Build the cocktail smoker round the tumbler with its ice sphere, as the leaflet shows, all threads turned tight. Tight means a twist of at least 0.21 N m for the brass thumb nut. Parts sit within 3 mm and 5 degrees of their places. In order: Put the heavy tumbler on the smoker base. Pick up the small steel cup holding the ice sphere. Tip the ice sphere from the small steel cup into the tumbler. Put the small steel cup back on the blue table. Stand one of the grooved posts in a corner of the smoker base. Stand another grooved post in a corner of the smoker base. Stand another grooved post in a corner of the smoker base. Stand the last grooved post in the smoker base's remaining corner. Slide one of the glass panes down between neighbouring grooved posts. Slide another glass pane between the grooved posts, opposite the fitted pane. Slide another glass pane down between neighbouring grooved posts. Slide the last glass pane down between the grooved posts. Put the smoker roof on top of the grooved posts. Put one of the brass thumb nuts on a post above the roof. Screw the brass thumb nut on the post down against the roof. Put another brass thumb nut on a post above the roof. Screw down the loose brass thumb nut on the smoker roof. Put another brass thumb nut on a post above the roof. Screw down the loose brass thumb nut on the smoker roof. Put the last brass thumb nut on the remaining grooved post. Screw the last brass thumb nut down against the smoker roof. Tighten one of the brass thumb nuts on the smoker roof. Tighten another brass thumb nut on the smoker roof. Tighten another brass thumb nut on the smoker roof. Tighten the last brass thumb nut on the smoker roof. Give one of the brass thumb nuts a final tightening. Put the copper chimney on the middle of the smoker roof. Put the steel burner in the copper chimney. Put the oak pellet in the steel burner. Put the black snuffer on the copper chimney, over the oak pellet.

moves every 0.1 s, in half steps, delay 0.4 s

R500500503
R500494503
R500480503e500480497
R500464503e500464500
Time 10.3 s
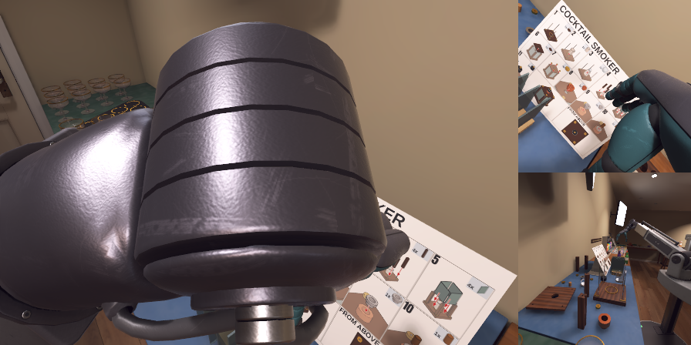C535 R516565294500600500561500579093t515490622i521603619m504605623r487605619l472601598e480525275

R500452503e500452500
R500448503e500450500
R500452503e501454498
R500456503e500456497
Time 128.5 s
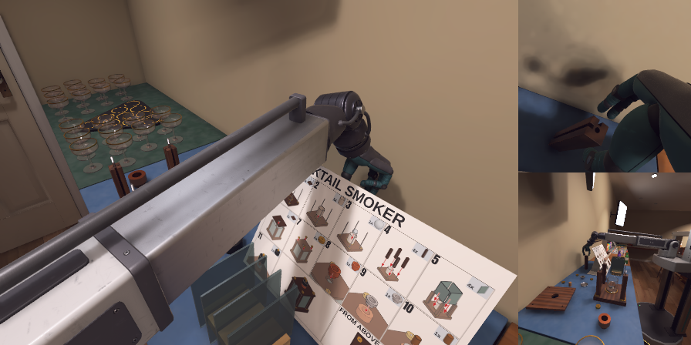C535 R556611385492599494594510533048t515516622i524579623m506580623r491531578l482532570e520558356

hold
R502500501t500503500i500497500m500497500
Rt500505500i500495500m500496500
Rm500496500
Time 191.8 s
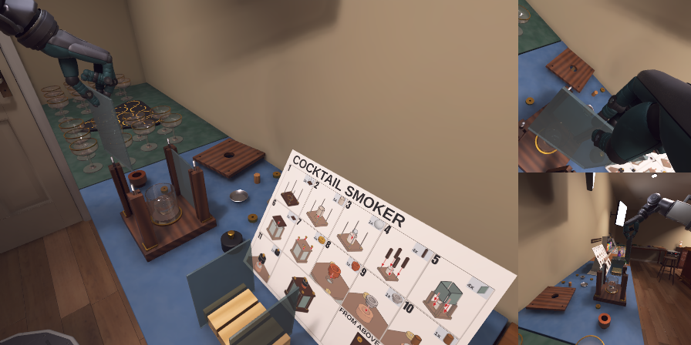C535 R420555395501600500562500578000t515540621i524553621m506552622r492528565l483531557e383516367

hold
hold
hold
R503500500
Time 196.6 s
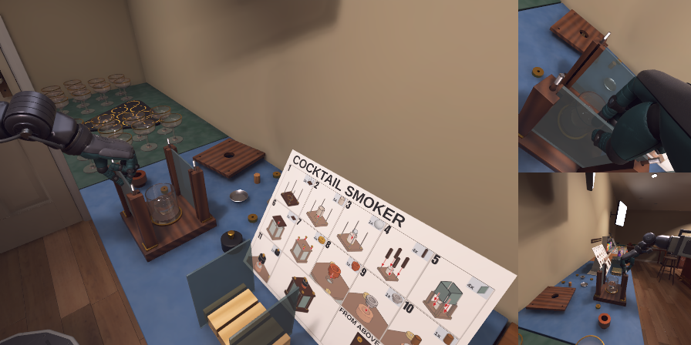C535 R419605394502600500575499567000t515540621i524554621m506552622r492529564l483531557e376557368

hold
hold
Rt503521490i498492497m499489494
Rt501507497i499497499m500496498r500500499l501500500
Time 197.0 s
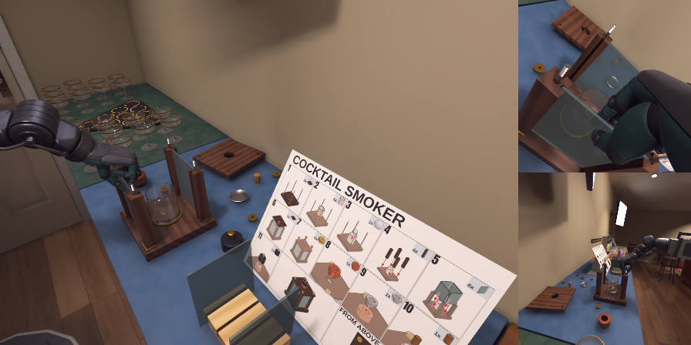C535 R419607394502600500575499567000t515540621i524554621m506553622r492529564l483531557e376558368

Rt500499500i500501500m501500500r501500500l501500500
Rm501501500r499500500l500500501
Rt500499500i500501500m500501500r499500500l500500501
Rr499500500
R502500501t500497499i500502500m501502499
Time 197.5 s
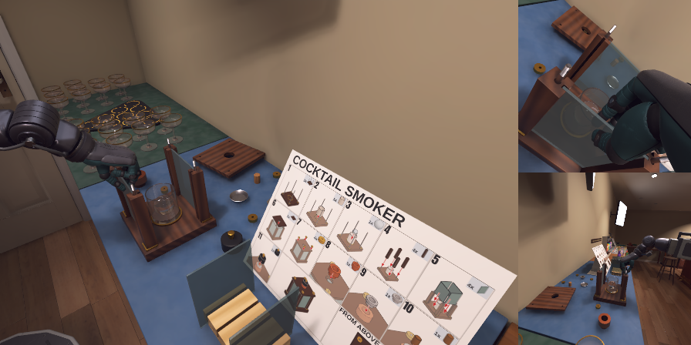C535 R419607394502600500575499567000t515539621i523554621m504553623r493529564l483531557e376558368

Rt500494500i500507501m501507499r500500503l500500503
Rt500491501i500511502m501511500r500499505l500499506
Rt500493501i500509501r499501509l500501509
Ri500504500l500501506
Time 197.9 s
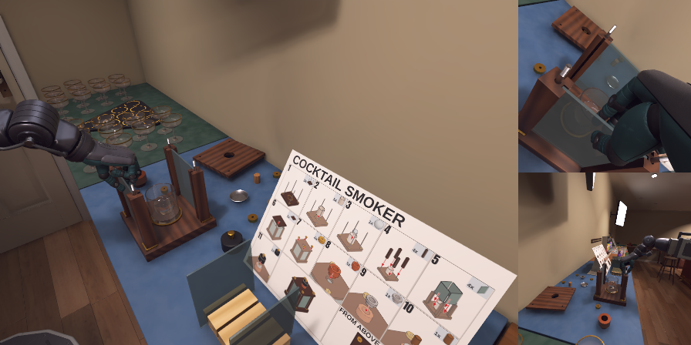C535 R419607394502600500575499567004t515537621i524556622m505555623r492529565l483531557e376558368

hold
Rr500501503l500501502
Rr500501503l500501502
Rl500501502
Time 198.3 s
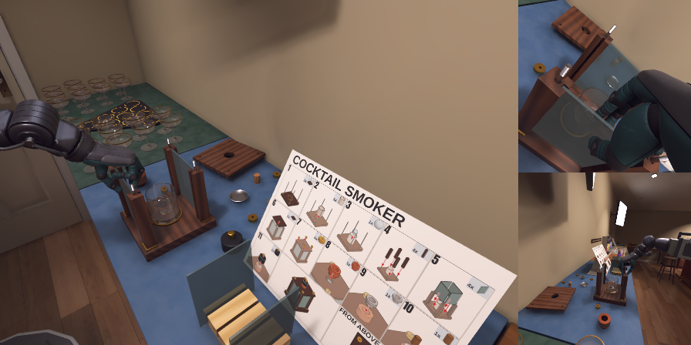C535 R419607394502600500575499567022t515529622i524566623m506566623r491529573l482531565e376558368

Rr500501502l500501505
Rl500500504
R502496501t501501500m500499500
R502478501t501503499i500501500r500500499l500500501
R502456501t501508498i500498500m500496499r500499497l501500498
R504434498500502500500t500500501i500501500m500499500r500500499l500500501
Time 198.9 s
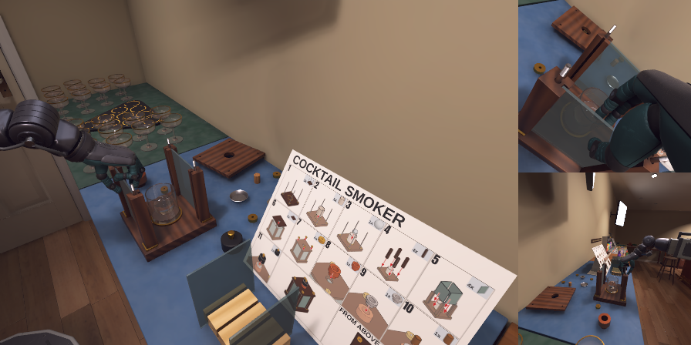C535 R419607394502600500575499567023t514528622i524566623m506566623r491531578l482532570e376558368

R513422490500506500500t500503499i500499500m500498499r500500499l500500501
R533432470500516500500t500496501m500502500r500500501
R555450451500526500500
R570478437500532500500m500502501
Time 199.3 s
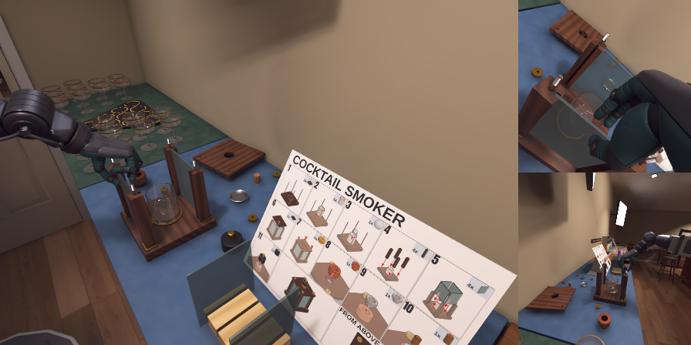C535 R420598394502600500575499566016t515533621i524565623m506564622r491531577l482532569e376551368

R573500433500536500500
R576510429500536500500
R576510429500536500500
R576510429498536499500
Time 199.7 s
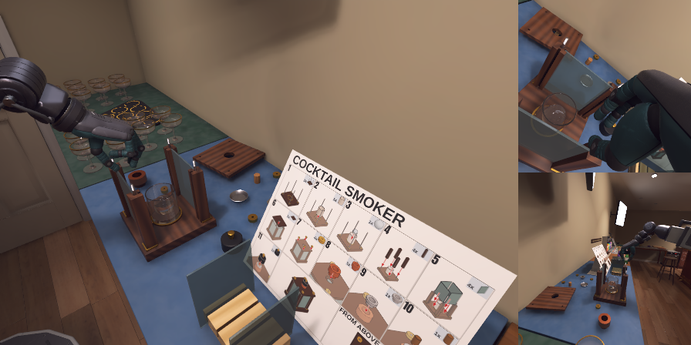C535 R430587384502600500585499553020t515530622i524565623m506565622r491531579l482532570e383542363

R577512428497538500500
R576512429498538499500
R576512429498538499500
R575512431500536500500
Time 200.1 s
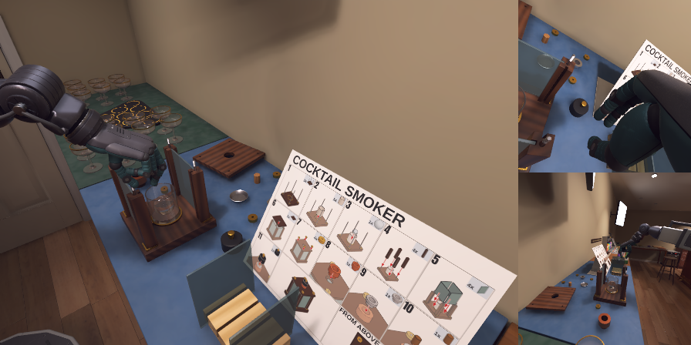C535 R446589368501600500596499528021t515530622i524565623m506566623r491531579l482532570e395543355

R577512431500536500500
R576510429498536499500
R576510429498536499500
R576510429498536499500
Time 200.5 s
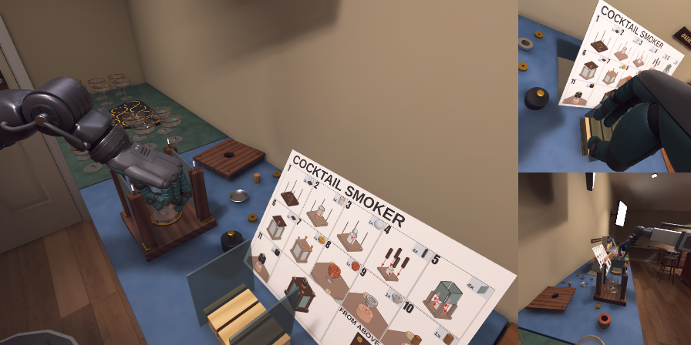C535 R462592352500600500600500500021t515530622i524565623m506566623r491531579l482532570e409544348

R576512429498538499500
R575512431498538499500
R573512433498536499500
R571510436498534499500
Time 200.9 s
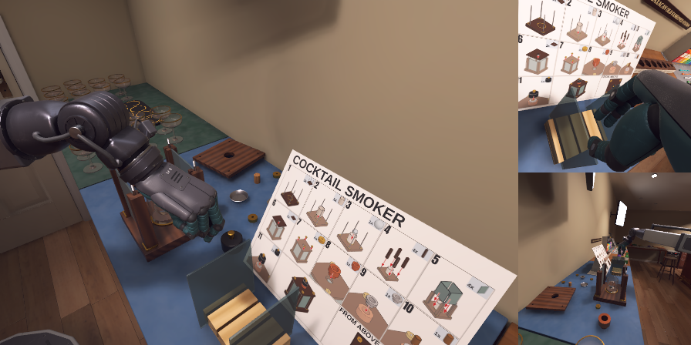C535 R478594337499600500597501474021t515530622i524565623m506566623r491531579l482532570e426545341

R565510441498530499500
R548516456498522499500
R530522473498516499500
R513516490
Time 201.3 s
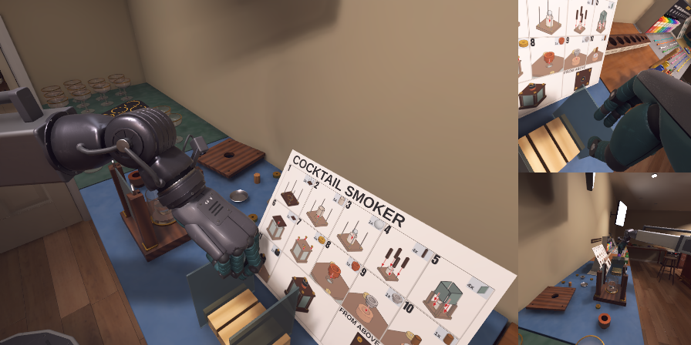C535 R494596321499600500586501449021t515530622i524565623m506566623r491531579l482532570e444547334

R503504500
hold
R499498504500500500500
R500502503
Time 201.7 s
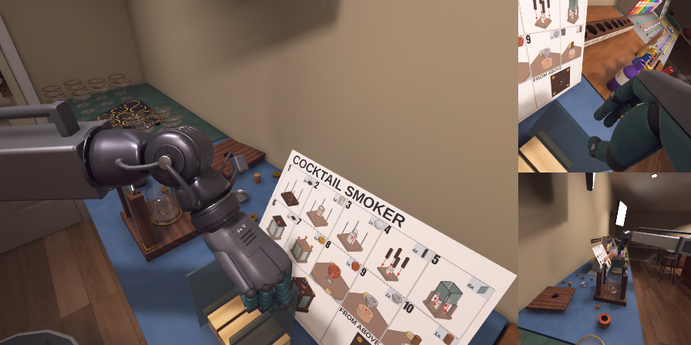C535 R502600314500600500579500438021t515530622i524565623m506566623r491531579l482532570e453550331

R500518503
R501536506
R501546506
R500550503
R500542503
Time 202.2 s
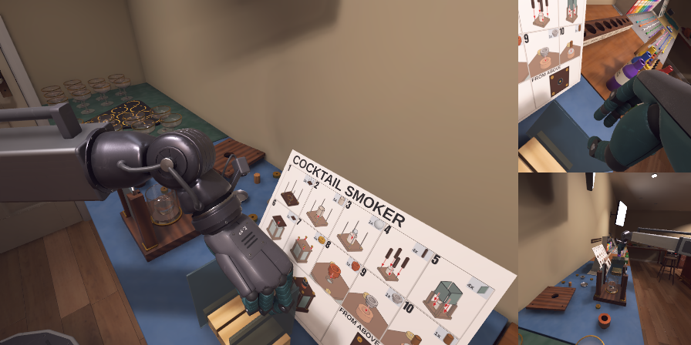C535 R502601314500600500579500438021t515530622i524565623m506566623r491531579l482532570e453552331

R500530503
R499516502
hold
hold
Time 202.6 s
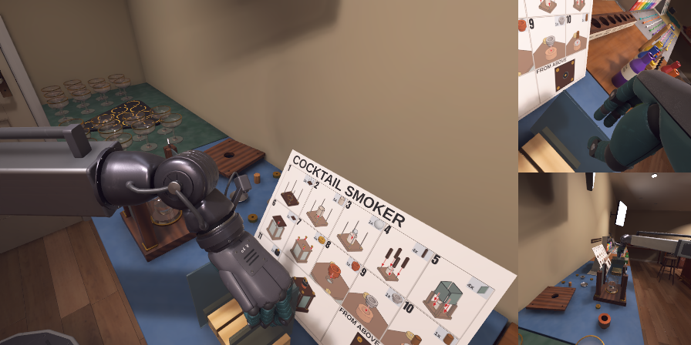C535 R502611314500600500579500438021t515530622i524565623m506566623r491531579l482532570e453560331

hold
hold
hold
R499496504
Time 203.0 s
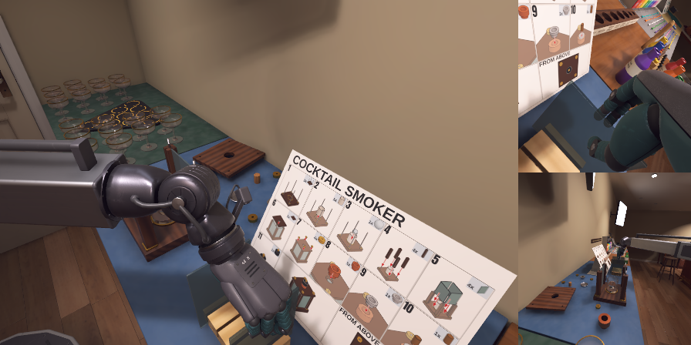C535 R502614314500600500579500438021t515530622i524565623m506566623r491531579l482532570e453562331

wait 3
Rt500503500i500499500m500496500
Rt500505500i500497500m500494500
hold
Rt500504500i500497500m500494500
Rt500504500i500497500m500494500
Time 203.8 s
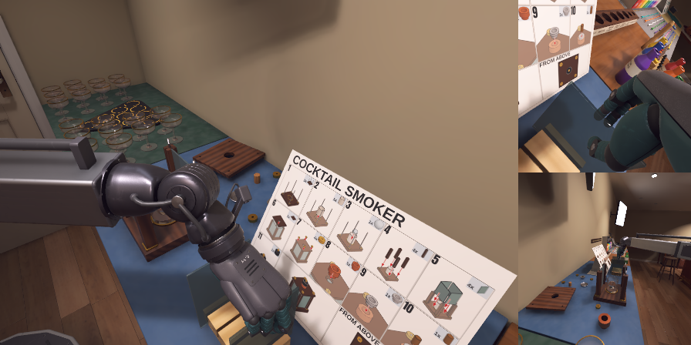C535 R502613314500600500579500438021t515530622i524565623m506566623r491531579l482532570e453562331

Ri500497500m500494500
Rt499503500i500496499m500494500
Rt499504500i500495499
Rt500504500
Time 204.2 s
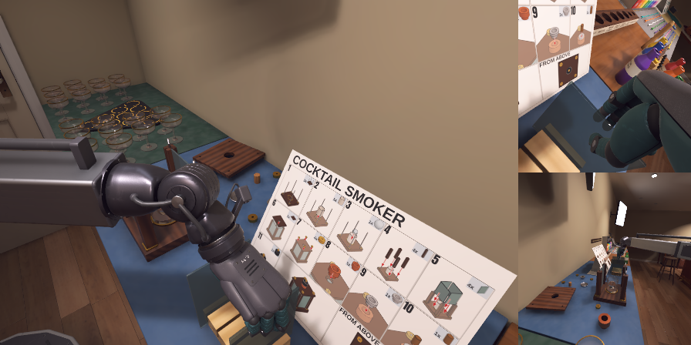C535 R502613314500600500579500438010t516535622i524562623m506559623r491531579l482532570e453562331

Rt500499500i500499500m500499499
Rt501506498i499499500m499495498r500500499
Rt502517492i498494498m499490495r500499496l501500497
Rt503528486i497488496m498485492l502499496
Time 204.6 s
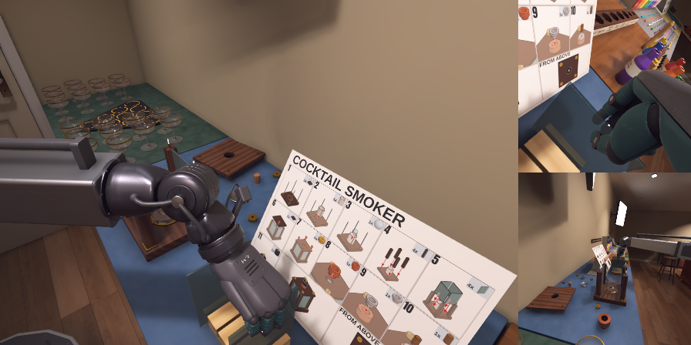C535 R502613314500600500579500438002t515538622i524557622m506553624r491531579l482532570e453562331

Rt503528485i498487496m498485491r500499496
R500486503m498484491r500499496l502499496
R500464503r500499496l501499496
R498438503r500499496l501499496
R496416505r500499496l501499496
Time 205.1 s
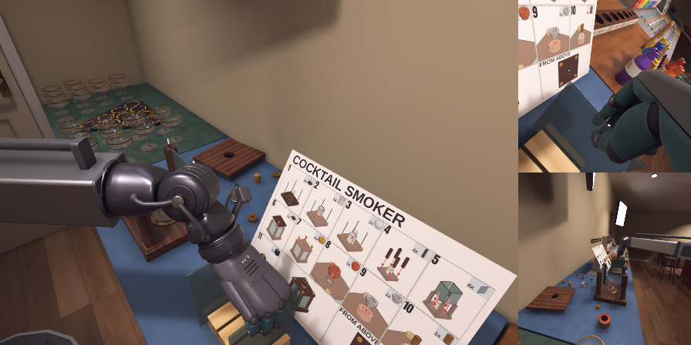C535 R502613314500600500579500438000t516540621i523556621m507552623r492530576l483531567e453562331

R493402510r500499496l501500497
R488396519
R479400532i498490496r500499496l500500498
R466408545
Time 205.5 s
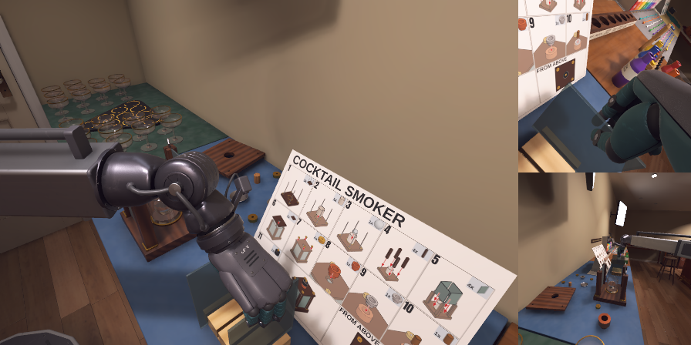C535 R502604314500600500579500438000t516540622i524555621m506551623r492529572l484530562e452552331

R457420557r500500496l500501499
R450432570
R445448576
R441460581r500500497l500500499
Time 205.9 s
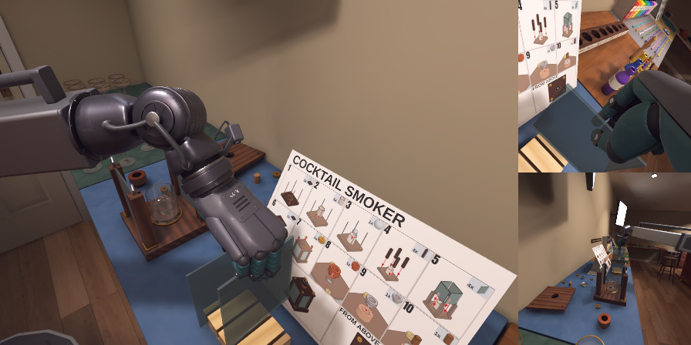C535 R498583319500600500579500438000t516540622i524555621m506551623r492528568l484530559e448534336

R439470584
R438476586
R437476587
R437476587
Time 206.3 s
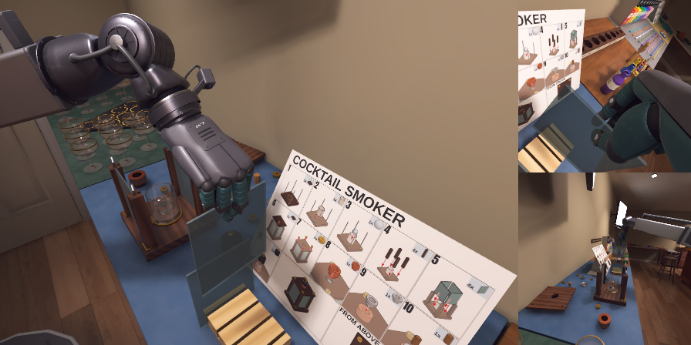C535 R487569334500600500579500438000t516540622i524555621m506551623r492528566l483531558e436524350

R437476587
R438476586
R438476586
R438476586
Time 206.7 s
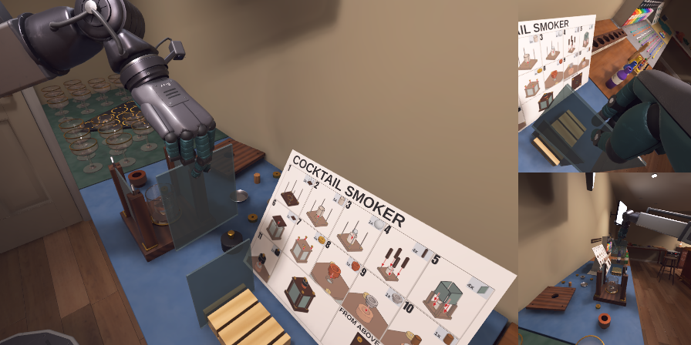C535 R474564352500600500579500438000t516540622i524555621m506551623r492528565l483531556e423520365

R439476587t502527485r500501498
R439478587
R437476587
R438476586
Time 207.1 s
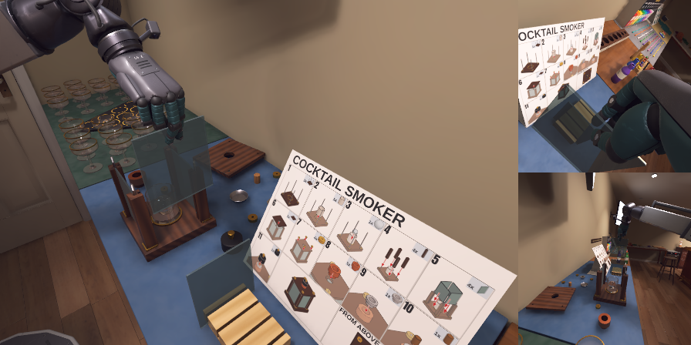C535 R460559370500600499579499438000t516540622i524555621m506551623r492528565l483531556e410516381

R439478584
R441476585502500501500
R441476585
R439480587
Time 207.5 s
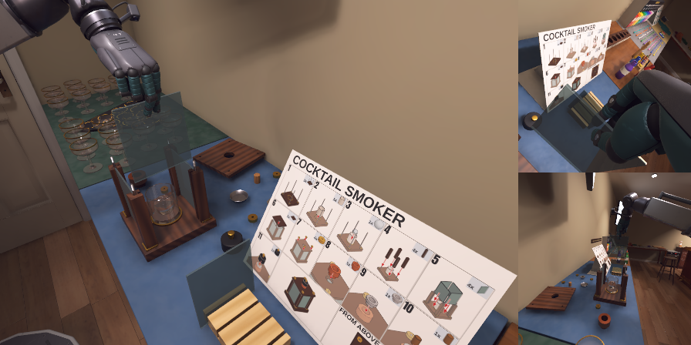C535 R446554388500600499579499438000t515540621i524555621m506551623r492529564l483531556e398512396

R445498579
R455528566
R468548546
R486552522
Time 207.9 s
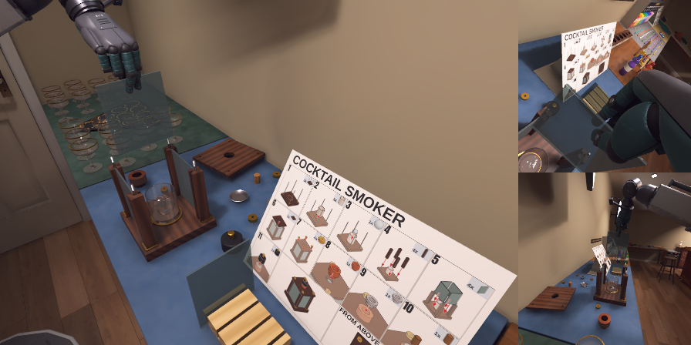C535 R432549407500600500579499438000t515540621i524555621m506551623r492529564l483531556e386508411

R498538506
R502518501
hold
hold
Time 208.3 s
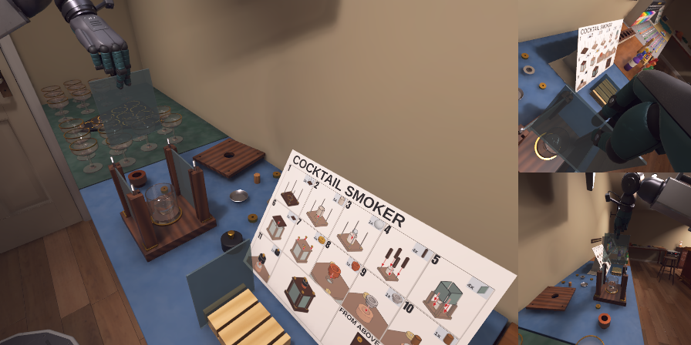C535 R423555419500600500579500438000t515540621i524555621m506552623r492529564l483531556e380515419

hold
Rt501527485
R503498500
hold
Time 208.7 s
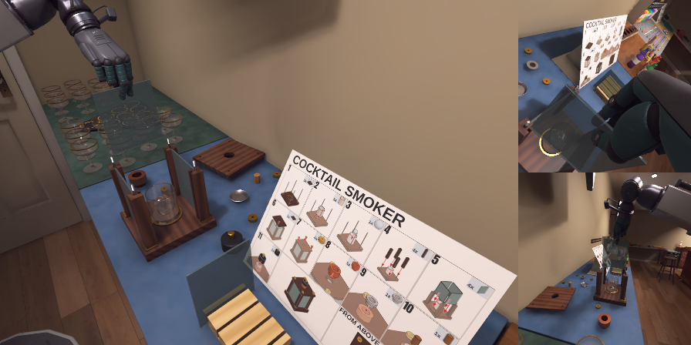C535 R423559419500600500579500438000t515540621i524555621m506552623r492529564l483531556e380517419

R503500500
hold
hold
hold
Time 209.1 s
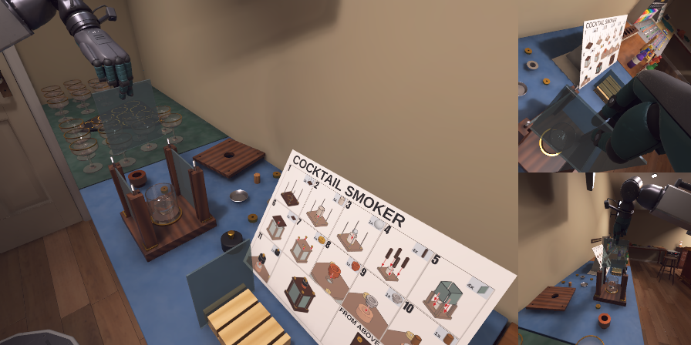C535 R423559419500600500579500438000t515540621i524554621m506552623r492529564l483531556e380517419

R499502504498506499500
R498508509496510499500
R497518510496510499500
R498526509496510499500
